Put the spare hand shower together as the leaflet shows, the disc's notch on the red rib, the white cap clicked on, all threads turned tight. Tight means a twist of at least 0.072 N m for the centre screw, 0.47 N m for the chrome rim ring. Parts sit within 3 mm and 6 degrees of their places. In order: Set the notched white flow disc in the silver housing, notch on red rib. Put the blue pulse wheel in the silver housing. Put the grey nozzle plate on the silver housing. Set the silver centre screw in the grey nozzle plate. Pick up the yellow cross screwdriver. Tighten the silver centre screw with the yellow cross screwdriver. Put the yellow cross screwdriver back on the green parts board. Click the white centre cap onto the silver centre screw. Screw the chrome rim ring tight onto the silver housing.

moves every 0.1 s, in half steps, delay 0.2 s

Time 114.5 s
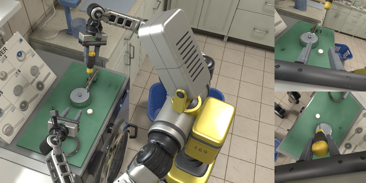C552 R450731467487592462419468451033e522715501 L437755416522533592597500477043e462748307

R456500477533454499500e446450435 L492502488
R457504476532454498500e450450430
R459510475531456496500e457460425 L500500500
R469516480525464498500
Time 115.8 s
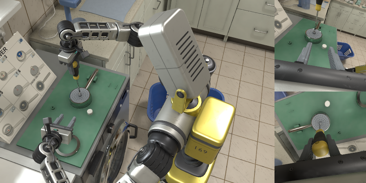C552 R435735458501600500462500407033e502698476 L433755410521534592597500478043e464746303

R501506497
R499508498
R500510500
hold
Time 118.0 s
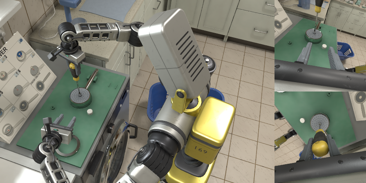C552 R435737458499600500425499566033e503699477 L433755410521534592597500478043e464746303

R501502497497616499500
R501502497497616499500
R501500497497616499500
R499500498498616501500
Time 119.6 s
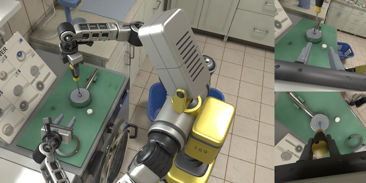C552 R435737457501600500561499421033e503697477 L433755410521534592597500478043e464746303

R501500502502388499500
R500500500501386502500
R500500500501386502500
R500498500500386500500
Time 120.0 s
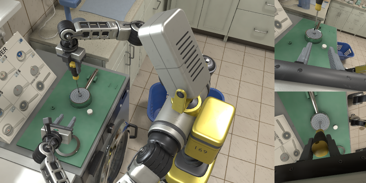C552 R435735457500600500596500471033e503697477 L433755410521534592597500478043e464746303

R502500499500386500500
R500500500500386500500
R500500500501384502500
R500498500501384502500
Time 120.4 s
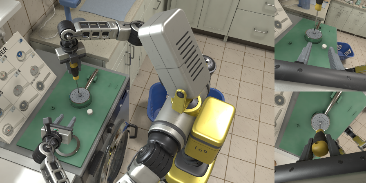C552 R435735457500600500584500555033e503697477 L433755410521534592597500478043e464746303

R500498500500384500500
R500500500500386500500
R500500500500386500500
R499500503500384500500
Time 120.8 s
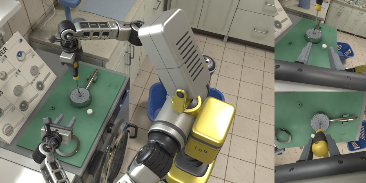C552 R435735457500600500512500599033e503697477 L433755410521534592597500478043e464746303

R500498500500384500500
R500500500500386500500
R500500500501384502500
R500500500500384500500
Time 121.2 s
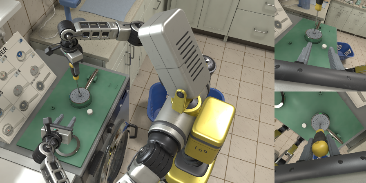C552 R435735457500600500431500573033e503697477 L433755410521534592597500478043e464746303

R500498500500386500500
R500500500500386500500
R500500500500384500500
R500500500500392500500
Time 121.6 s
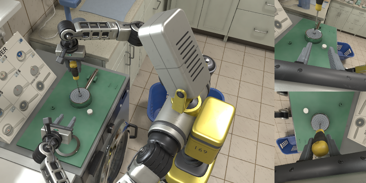C552 R435735457500600500400500494033e503697477 L433755410521534592597500478043e464746303

R500498500500434500500
R500500500500476500500
hold
hold
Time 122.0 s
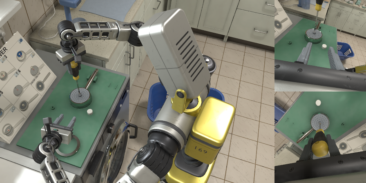C552 R435735457500600500429500430033e503698477 L433755410521534592597500478043e464746303

R500508500
R500516500500508500500
R501512502500550500500
R501504502500594500500
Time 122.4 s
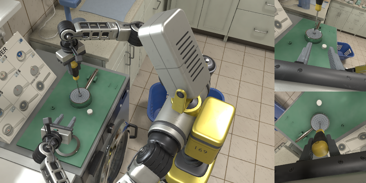C552 R435736457500600500430500428033e503698477 L433755410521534592597500478043e464746303

R500502500500614500500
R500502500500618500500
R500502500499618498500
R500502500499618498500
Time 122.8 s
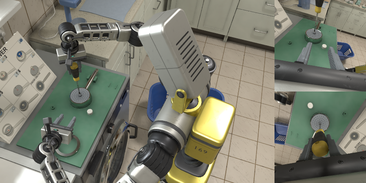C552 R435737457499600500402499479033e503699478 L433755410521534592597500478043e464746303

R502502499500618500500
R502502499500616500500
R500502500497616499500
R500502500497618499500e498510501
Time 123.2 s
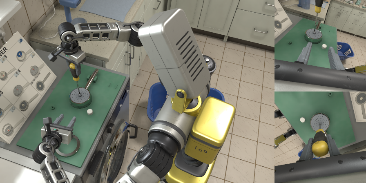C552 R435737458499600500423499563033e503698477 L433755410521534592597500478043e464746303

R501502497500618500500
R501502497500618500500
R499502498497618499500
R499502498497618499500
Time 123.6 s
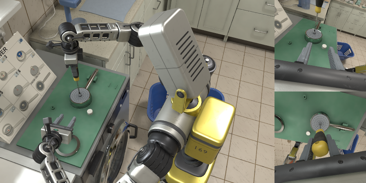C552 R436737458500600500500500600033e503699478 L433755410521534592597500478043e464746303

R499502498498618501500
R499502498498618501500
R497502499498618501500
R497502499498618501500
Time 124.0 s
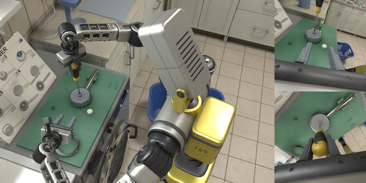C552 R436737457500600500578500562033e503699478 L433755410521534592597500478043e464746303

R497502499500618500500
R497502499500618500500
R497502499500618500500
R498500501499608503500
